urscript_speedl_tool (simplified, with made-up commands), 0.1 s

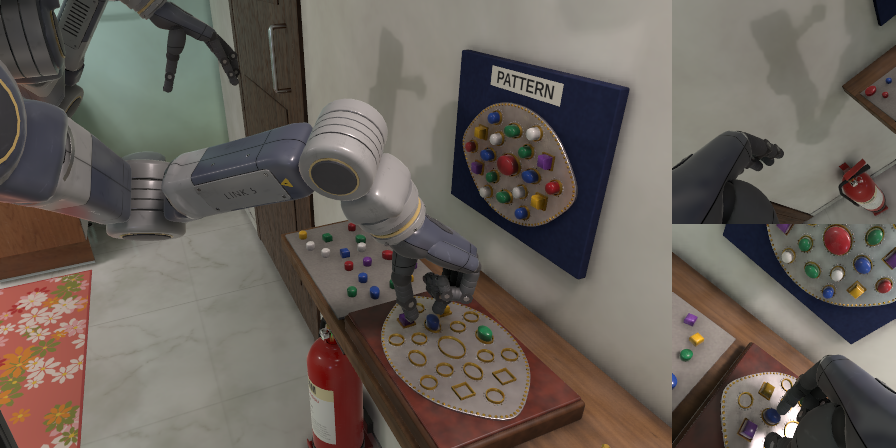R 91 363 471, -5 100 -2, 93 5 37, 9, tips 15 29 124, 15 64 126, 6 43 73, -9 40 66, -21 39 59. L -250 192 925, 0 100 0, -93 0 -37, 96, tips 15 12 123, 21 -106 124, 4 -106 125, -13 -107 122, -28 -104 102. Base. Camera 424, -2 47 88, 100 4 0

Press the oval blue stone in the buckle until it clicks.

right: speedl(in_tool([0.000, -0.010, 0.011, 0.09, 0.01, 0.01]), a=5)
right: rq_move(230)
right: set_thumb([0.000, 0.000, 0.000])
right: set_index([0.000, 0.000, 0.000])
right: set_middle([0.000, 0.000, 0.000])
right: set_ring([0.000, 0.000, 0.000])
right: set_little([0.000, 0.000, 0.000])
left: speedl(in_tool([0.000, 0.000, 0.000, 0.00, 0.00, 0.00]), a=5)
left: rq_move(0)
left: set_thumb([0.000, 0.000, 0.000])
left: set_index([0.000, 0.000, 0.000])
left: set_middle([0.000, 0.000, 0.000])
left: set_ring([0.000, 0.000, 0.000])
left: set_little([0.000, 0.000, 0.000])
set_base([0.000, 0.000, 0.00])
